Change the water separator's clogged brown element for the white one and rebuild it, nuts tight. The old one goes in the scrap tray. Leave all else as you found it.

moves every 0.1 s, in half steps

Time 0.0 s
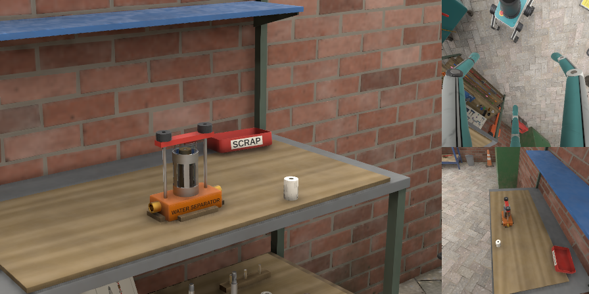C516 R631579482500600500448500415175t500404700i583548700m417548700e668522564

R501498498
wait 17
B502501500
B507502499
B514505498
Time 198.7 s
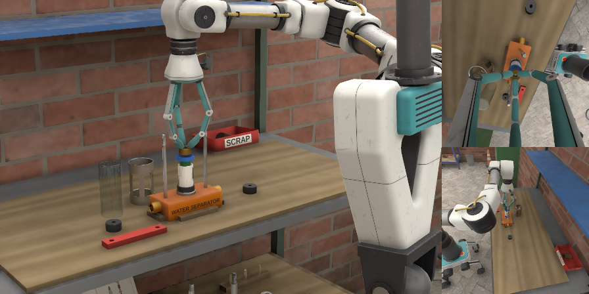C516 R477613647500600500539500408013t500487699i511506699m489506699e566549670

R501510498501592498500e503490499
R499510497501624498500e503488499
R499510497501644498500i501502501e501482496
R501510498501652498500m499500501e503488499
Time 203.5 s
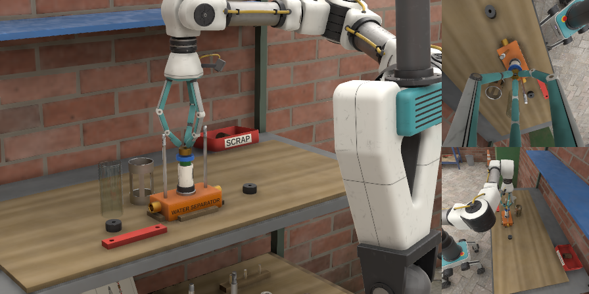C516 R477612647500600499482499402014t500486699i512507699m488507699e567546670

R501498498502342501500
R500498496502342501500
R500498496502342501500e497520503
R499498497500342500500
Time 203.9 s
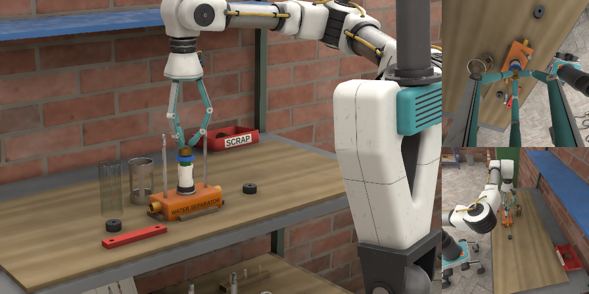C516 R477612647500600499564499423014t500486699i512507699m488507699e566550670

R501498498499342502500
R501498496499340502500e499522504
R501498496501354503500
R501498496502376501500
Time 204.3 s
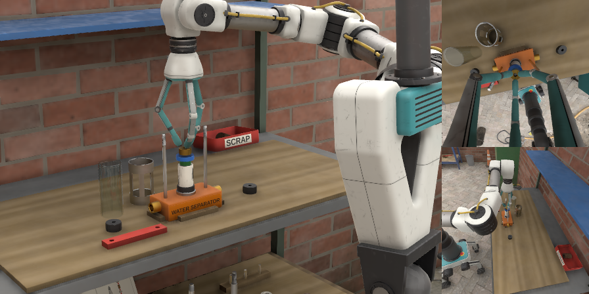C516 R477612647500600499600500498014t500486699i512507699m488507699e565553671

R500502496502412501500
R501512496500450500500e499512502
R501518498500492500500e506506502
R501514498500532500500
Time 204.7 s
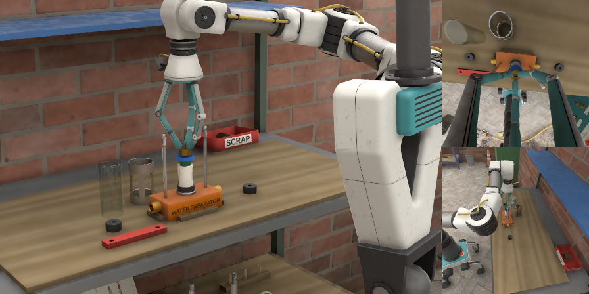C516 R477614647500600500597500525014t500486699i511506699m487507699e565554671

R501510496500572500500m501500500
R500508496498610499500
R500508496498638499500e504496501
R499508497499654497500t500503499i497499500m504497499e506486500
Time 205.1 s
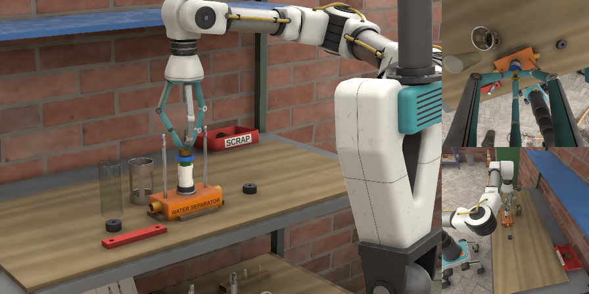C516 R477614647500600499594500467014t500487699i511506698m488508699e566553671

R500508496499660497500t500508497i491496497m510494496e504486500
R500508496499662497500t500512496i486493495m516490494e504488500
R501508498499662497500t500513495i487493495m516489493e506490500
R504506500499662497500t500512496i494497498m513487494e506490500
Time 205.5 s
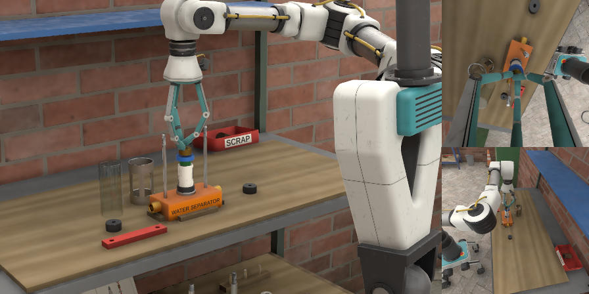C516 R477614647499600499535499406006t500488698i498499693m492511698e566550670

R505506498499662497500t500509497i501501501m509488496
R505506498499662497500t500507498i505503502m506490497e504488500
R506506496499662497500t500505499i507504503m504491498
R504506495499662497500t500504499i506503502m503492498e505482498
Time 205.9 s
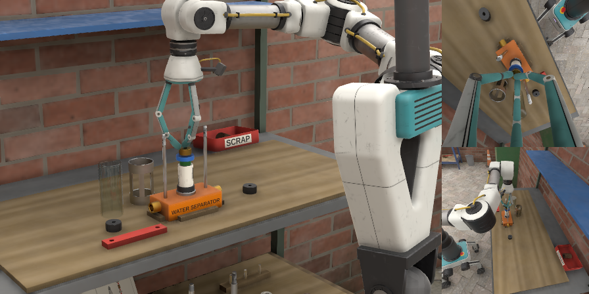C516 R477614647499600500449499414007t500488698i503502696m492511699e567548670

R504506495499660497500t500505499m504492498
R503506493499660497500t500506499i499499500m506490497
R503508493499660497500t500509498i496497499m509489496e502482494
R500508494499662497500i496497498e500478494
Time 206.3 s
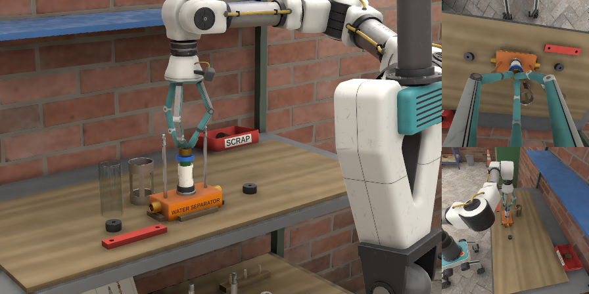C516 R477614648500600500401500484006t500488699i502501696m491510699e567545669

R500508494498662499500t500507498i499499500m508490497e504478495
R500508494498662499500t500505498i503502501m505492497e502478494
R500508494498662499500t500504499i505504502m503493498e504480495
R499506493498662499500t500503500i506504502m501494499e502480494
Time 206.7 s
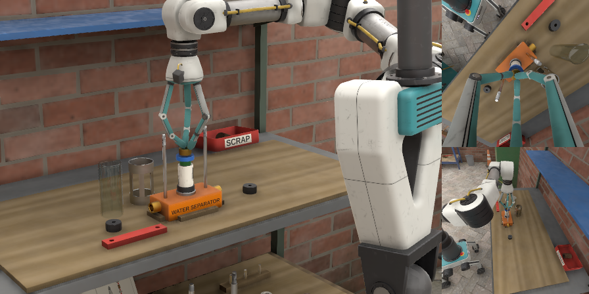C516 R478614647500600500425500567009t500488698i505503697m491510698e567540668

R498506495498660499500t500506499i499500500m506492498
R498506495498660499500t500510497i492495497m512489495e504482495
R497508497500660500500t500512496i491494496m514488494
R497508497501662498500t500510497i496497498m512489495e504474491
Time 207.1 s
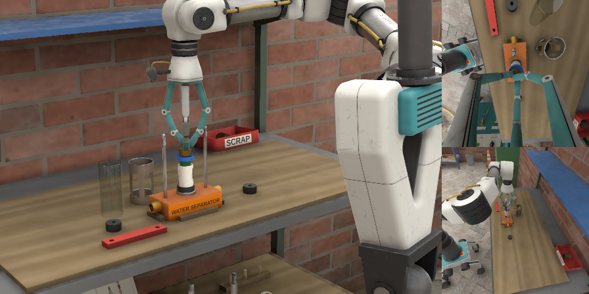C516 R478614647500600499503501600006t500488698i498499694m492511699e567536667

R495508496500650500500t500508498i503501501m507490496e504474491
R496506499500628500500t500505499i506503503m505491498
R497500501500590500500t500504499i506504503m504492498
R498490499500552500500i505503502m503493499
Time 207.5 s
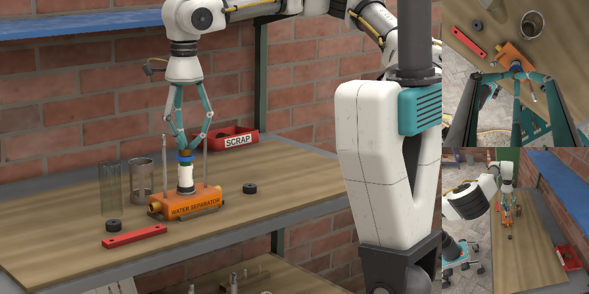C516 R478614647500600499564501577008t500488699i504503697m490510699e567532665

R498486499500524500500t500503500
hold
R501488498i502501500m503495498
R501494496t500496501i505503502m496502501
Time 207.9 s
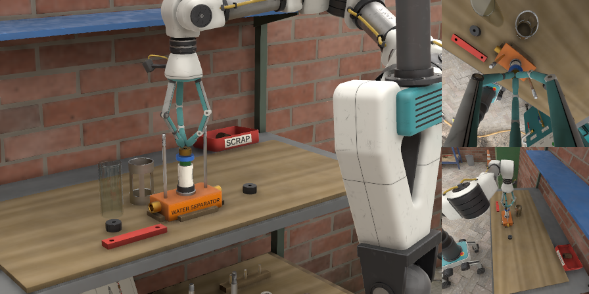C516 R477613647500600499569501572005t500491698i507504697m493504698e567531664

Ri505503502
hold
R501498496500496500500
R501498498500476500500
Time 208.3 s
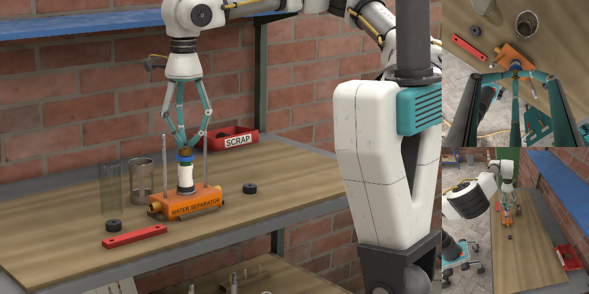C516 R477613647500600499568501573013t500487699i511507699m489507699e567531665

R501498498500448500500
R501498498502408501500e501520509
R500498496501376503500
R500498496501354503500e500526511
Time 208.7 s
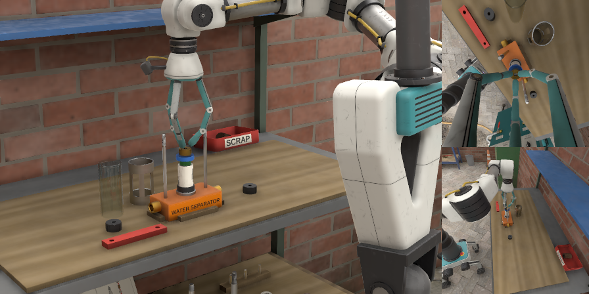C516 R477612647500600499524501597014t500487699i511507699m489507699e568533666

R501498498499346502500
R501498498500342500500
R501498498500342500500e498530510
R501498496501340503500
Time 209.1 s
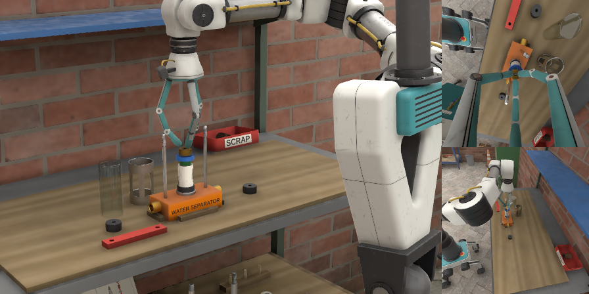C516 R477613647500600499441501581014t500487699i511507699m489507699e567538667

R500498496501342503500
R500498496501342503500e501528509
R499498497502342501500
R501498498502340501500
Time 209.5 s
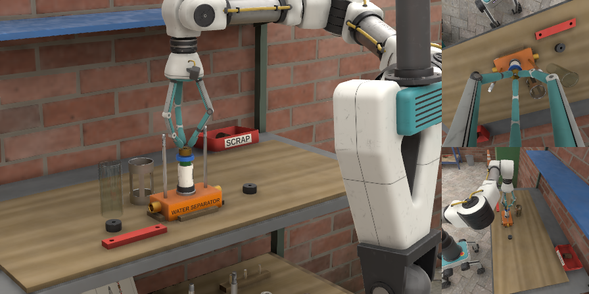C516 R477613647500600499400500506014t500487699i511507699m489507699e567542669

R501498496500340500500e497526507
R501498498500342500500
R501498498499342502500e497518503
R500498496501342503500
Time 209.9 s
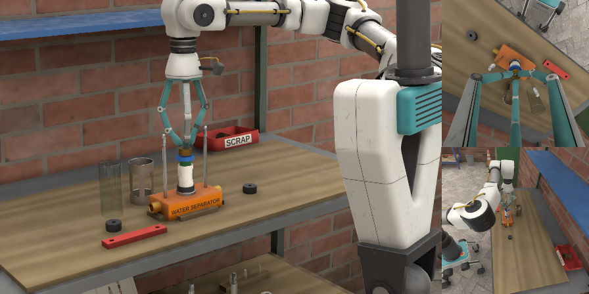C516 R477613647500600499432499426014t500487699i512507699m489507699e567546670

R500498496501342503500
R501500496501342503500
R499498497502340501500e499520504
R501498498502340501500
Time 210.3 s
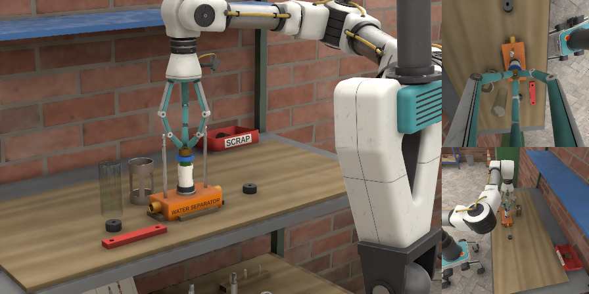C516 R477613647500600499514499401014t500487699i512507699m489507699e566550670

R501496498502340501500
R501496496501342503500e499520504
R500498496499342502500
R501498496499342502500e501514503
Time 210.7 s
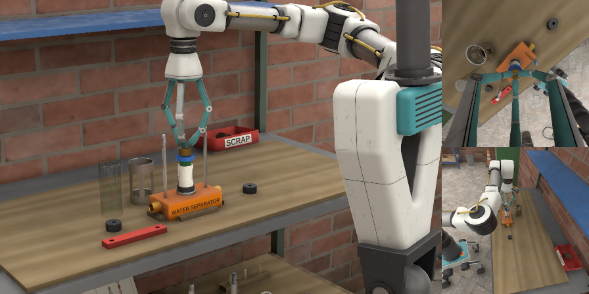C516 R477613647500600499586499448014t500487699i512507699m489507699e566552670

R499498497502346501500
R499496497501366503500
R501500496502392501500
R501510498500432500500
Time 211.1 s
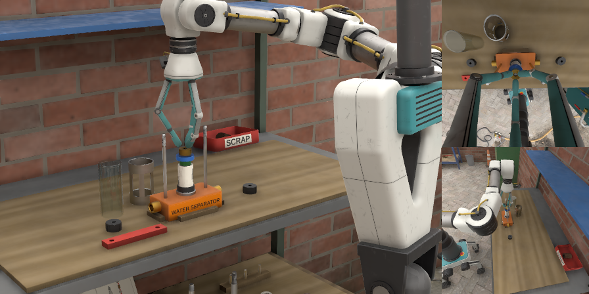C516 R477613647500600499598500518014t500487699i512507699m489507699e565555671

R501516498500468500500
R501516496500512500500
R501510496500550500500e507498503
R501508496500594500500m499500501e506496502
